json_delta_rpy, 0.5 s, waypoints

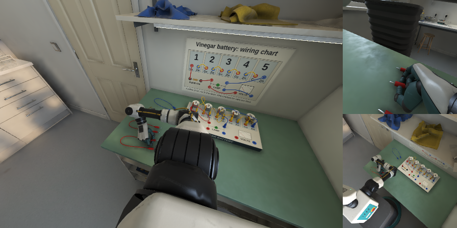R 217 -427 846, -48 -7 -87, -13 99 0, 0, tips 18 36 105, 18 58 106, 7 44 64, -9 41 57, -21 40 52. Base. Head -75 45. Camera 20 -84 1484, 17 -68 -71, -97 -26 2

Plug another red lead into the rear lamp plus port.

{"arm": {"position": {"x": 31.9, "y": 5.6, "z": 41.6}, "rotation": {"roll": 0.8, "pitch": -5.3, "yaw": 0.2}, "thumb": {"thumb_x": 0.0, "thumb_y": 6.2, "thumb_z": -1.9}, "index": {"index_x": 0.9, "index_y": -5.0, "index_z": -1.9}, "middle": {"middle_x": 0.0, "middle_y": 0.9, "middle_z": -1.1}, "ring": {"ring_x": -1.0, "ring_y": 1.3, "ring_z": -1.5}, "little": {"little_x": -0.1, "little_y": 1.2, "little_z": -1.2}}, "base": {"forward": -0.2, "left": 0.0, "turn_left": 0.0}}
